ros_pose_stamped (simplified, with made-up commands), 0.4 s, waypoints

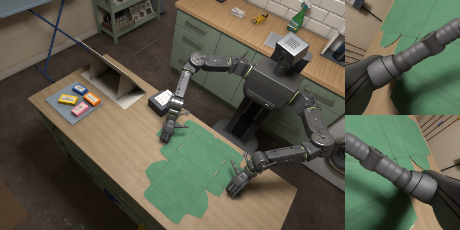R 657 -287 855, 2 -15 -99, 86 50 -6, 77, tips 102 1 26, 18 91 104, 3 90 105, -11 90 102, -25 88 85. L 652 158 854, -1 17 -99, -94 33 7, 77, tips 102 -1 26, 17 -89 104, 2 -91 105, -11 -90 102, -24 -87 86. Base. Camera 1210 35 1918, -51 -30 -81, -63 77 12
right_pose: {position: {x: 0.6574, y: -0.2874, z: 0.8547}, orientation: {x: 0.496, y: 0.865, z: -0.063, w: 0.045}}
right_gripper: {position: 0.0769}
right_thumb: {thumb_x: 0.1024, thumb_y: 0.0009, thumb_z: 0.0263}
right_index: {index_x: 0.0183, index_y: 0.0909, index_z: 0.1035}
right_middle: {middle_x: 0.0033, middle_y: 0.0898, middle_z: 0.1052}
right_ring: {ring_x: -0.0106, ring_y: 0.0900, ring_z: 0.1022}
right_little: {little_x: -0.0245, little_y: 0.0877, little_z: 0.0854}
left_pose: {position: {x: 0.6524, y: 0.1575, z: 0.8535}, orientation: {x: -0.573, y: 0.816, z: 0.071, w: 0.044}}
left_gripper: {position: 0.0766}
left_thumb: {thumb_x: 0.1025, thumb_y: -0.0008, thumb_z: 0.0265}
left_index: {index_x: 0.0174, index_y: -0.0894, index_z: 0.1040}
left_middle: {middle_x: 0.0022, middle_y: -0.0906, middle_z: 0.1048}
left_ring: {ring_x: -0.0105, ring_y: -0.0901, ring_z: 0.1021}
left_little: {little_x: -0.0244, little_y: -0.0867, little_z: 0.0862}
base: {forward: 0.0000, left: 0.0000, turn_left: 0.000}

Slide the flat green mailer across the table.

right_pose: {position: {x: 0.6582, y: -0.2878, z: 0.8529}, orientation: {x: 0.496, y: 0.865, z: -0.063, w: 0.045}}
right_gripper: {position: 0.0756}
right_thumb: {thumb_x: 0.1024, thumb_y: 0.0008, thumb_z: 0.0261}
right_index: {index_x: 0.0178, index_y: 0.0890, index_z: 0.1043}
right_middle: {middle_x: 0.0033, middle_y: 0.0896, middle_z: 0.1053}
right_ring: {ring_x: -0.0106, ring_y: 0.0899, ring_z: 0.1022}
right_little: {little_x: -0.0237, little_y: 0.0878, little_z: 0.0858}
left_pose: {position: {x: 0.6536, y: 0.1571, z: 0.8523}, orientation: {x: -0.572, y: 0.816, z: 0.071, w: 0.044}}
left_gripper: {position: 0.0764}
left_thumb: {thumb_x: 0.1024, thumb_y: -0.0003, thumb_z: 0.0260}
left_index: {index_x: 0.0175, index_y: -0.0895, index_z: 0.1047}
left_middle: {middle_x: 0.0034, middle_y: -0.0899, middle_z: 0.1054}
left_little: {little_x: -0.0237, little_y: -0.0879, little_z: 0.0857}
base: {forward: 0.0000, left: 0.0001, turn_left: 0.000}
